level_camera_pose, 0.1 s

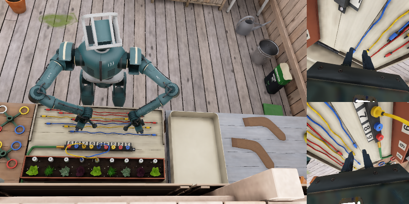R -250 1642 623, -34 93 -9, -20 -17 -97, 27. L 178 1666 634, 35 93 -7, -28 17 95, 27. Base. Camera 1775, 14 88 46, 99 -16 0
R437911406466593491480483403027 L545917408535593493472517595027 B500500500

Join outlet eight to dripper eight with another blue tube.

R436916407454588495489489401027 L552919409546589498482512598027
